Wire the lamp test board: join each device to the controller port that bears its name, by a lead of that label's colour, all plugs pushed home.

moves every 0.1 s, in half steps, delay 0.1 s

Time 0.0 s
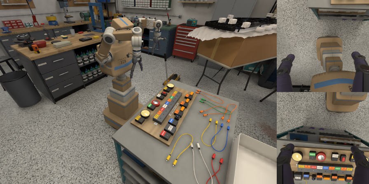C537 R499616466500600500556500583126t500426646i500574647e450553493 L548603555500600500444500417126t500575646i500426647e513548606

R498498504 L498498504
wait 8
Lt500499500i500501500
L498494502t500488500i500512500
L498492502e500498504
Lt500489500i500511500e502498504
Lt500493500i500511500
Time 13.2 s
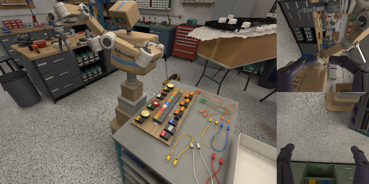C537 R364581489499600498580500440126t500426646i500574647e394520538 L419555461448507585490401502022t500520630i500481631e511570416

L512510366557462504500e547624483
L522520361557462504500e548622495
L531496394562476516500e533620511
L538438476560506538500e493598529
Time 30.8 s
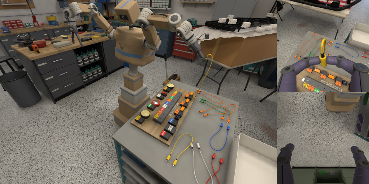C537 R365582544499600499576500434126t500426646i500574647e397520591 L606575430568571484478500403008t500513630i500489630e515525483

hold
hold
hold
hold
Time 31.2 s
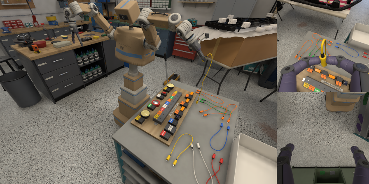C537 R365581544498600498576500434126t500426646i500574647e397520591 L606575431568571484478500403008t500513630i500489630e515525483

hold
hold
hold
hold
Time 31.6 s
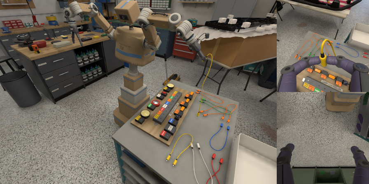C537 R365581544498600498576500434126t500426646i500574647e397520591 L606575431568571484478500403008t500513630i500489630e515525483

L488496477
L476496446500498500500
L466496419500496500500
L460496404500494500500
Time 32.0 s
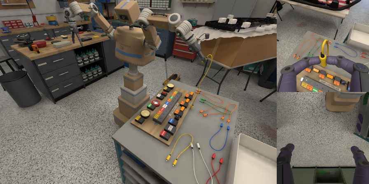C537 R365581545498600498576500434126t500426646i500574647e397520591 L604575426568571485478500402008t500513630i500489630e515526481

L457498398500494500500
L457502396t500489492i500515491
L457516398498496500500t500487491i500518489
L458534408t500485489i500521487
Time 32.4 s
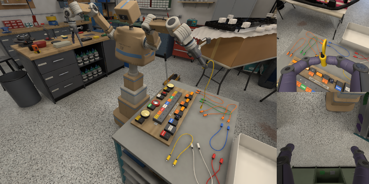C537 R365581544498600498576500434126t500426646i500574647e397520591 L595575405569571488483501402008t500513630i500489630e523533472

L467564435498498498500t500483487i500524484
L478590466t500481486i500526482
L488602505t500480484i500528478
L496600539t500482486i500526482
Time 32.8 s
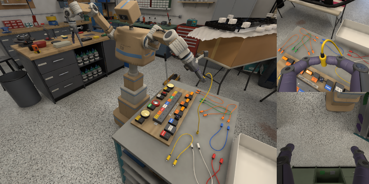C537 R365581544498600498576500434126t500426646i500574647e397520591 L589588390570571490485501401007t500513630i500489630e530546462

L499586570500502496500t500480484i500529479
L501576590499502492500e414508525
L504560600499502488500e419508530
L507550608501500486500e425518530
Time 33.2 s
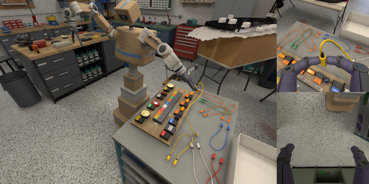C537 R365581544498600498576500434126t500426646i500574647e397520591 L588608402572569488484500401007t500513630i500489630e514548466

L506546614502500484500
L506542614502498484500
L506544614502498484500
L506546614502500484500
